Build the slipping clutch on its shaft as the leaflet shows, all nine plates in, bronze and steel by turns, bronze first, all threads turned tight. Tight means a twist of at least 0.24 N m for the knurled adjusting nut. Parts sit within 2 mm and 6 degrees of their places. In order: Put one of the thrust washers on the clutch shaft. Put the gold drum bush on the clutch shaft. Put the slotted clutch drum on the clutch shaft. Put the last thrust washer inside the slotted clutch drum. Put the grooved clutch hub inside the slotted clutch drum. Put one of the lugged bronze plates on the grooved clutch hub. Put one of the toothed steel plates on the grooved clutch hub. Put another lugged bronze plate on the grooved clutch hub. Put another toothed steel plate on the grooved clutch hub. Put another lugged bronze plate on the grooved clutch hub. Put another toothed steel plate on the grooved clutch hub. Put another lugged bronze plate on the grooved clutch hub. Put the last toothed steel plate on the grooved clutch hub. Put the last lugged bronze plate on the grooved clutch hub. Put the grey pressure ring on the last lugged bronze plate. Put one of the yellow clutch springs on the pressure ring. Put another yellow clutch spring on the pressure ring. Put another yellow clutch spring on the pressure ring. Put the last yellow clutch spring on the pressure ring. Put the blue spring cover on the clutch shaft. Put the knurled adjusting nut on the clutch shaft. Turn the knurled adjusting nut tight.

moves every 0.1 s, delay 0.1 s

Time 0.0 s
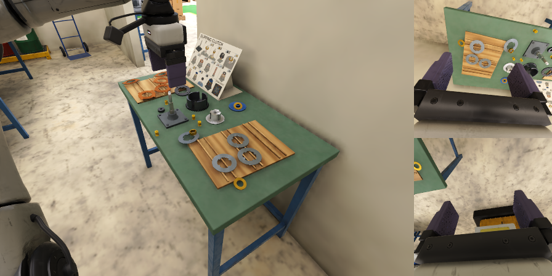C541 R579550278500600500552500414094e570520198 L476553364500600500448500586094e404521329

hold
B500502500
B500508498
B500515496
B500524494
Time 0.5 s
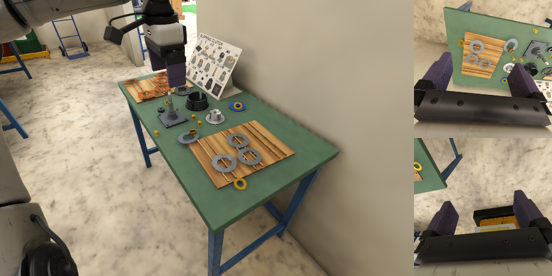C541 R579550278500600500551500414094e570520198 L476553364500600500448500586094e404521329

B499532493
B499539492
B499545490
B498551488
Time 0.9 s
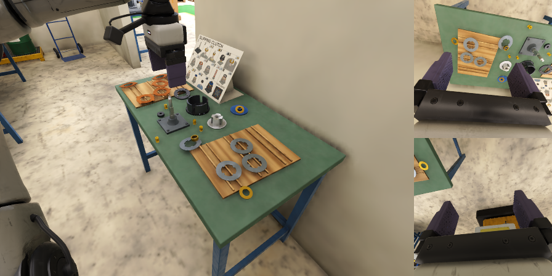C541 R580548278500600500551500414094e571518197 L478551365500600500449500586094e406519329

B497557487
B497562486
B496567485
B495570484
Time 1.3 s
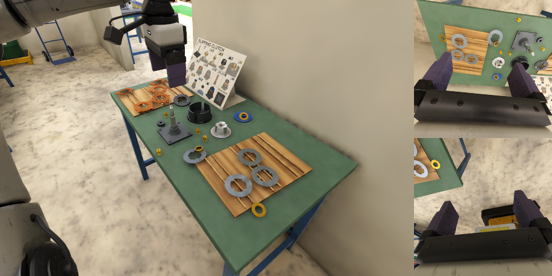C540 R577548287500600500551500414094e568518207 L475551374500600500449500586094e403519339

B494572484
B493574483
B492574483
B491574483
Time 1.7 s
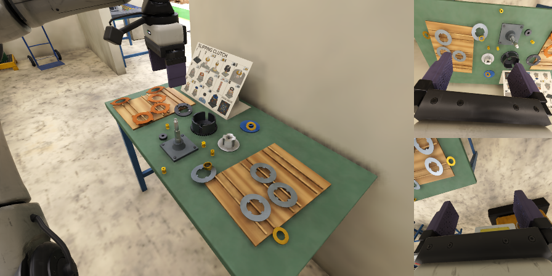C541 R575549275500600500550500413094e564519196 L474551364500600500450500587094e401520330

B490573483
B490571484
B490568484
B489564485
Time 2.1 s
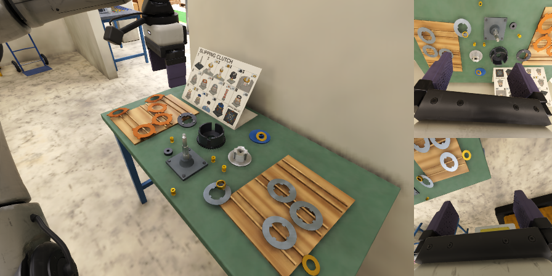C541 R582547283500600500551500414094e575517201 L479549369500600500448500586094e409518331

B489560486
B489555488
B490548489
B491542490
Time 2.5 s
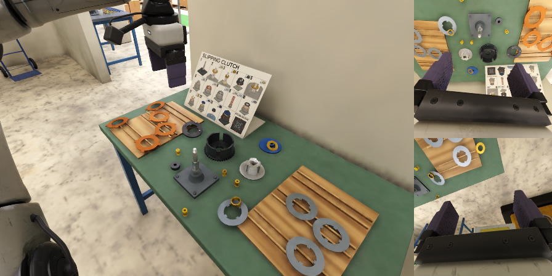C541 R577548280500600500551500414094e568518200 L475551366500600500448500586094e403519331

B493536491
B494529493
B495521495
hold
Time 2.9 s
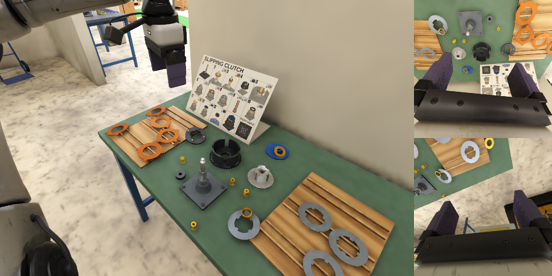C540 R579548278500600500551500414094e570518198 L477550365500600500449500586094e405519329

hold
hold
hold
hold
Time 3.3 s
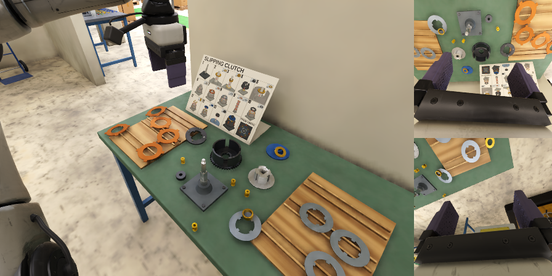C540 R580549275500600500553500415094e572519196 L476552360500600500447500585094e404520324

hold
hold
hold
hold
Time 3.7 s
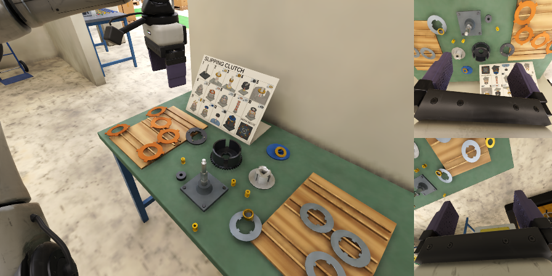C540 R580549275500600500553500415094e572519196 L476551360500600500447500585094e404520324

L500501502
L500503504501499499500
L499505507503498499500
L499507510504497499500
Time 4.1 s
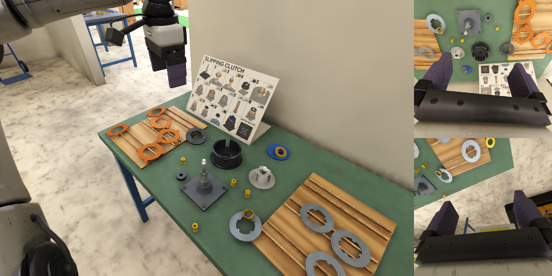C540 R580549275500600500553500415094e572519196 L476553362501600502446499584094e404521324

L499508514505496499500e497508505
L499510517506496498500
L498513520507496497500
L498515522508495497500e495513507
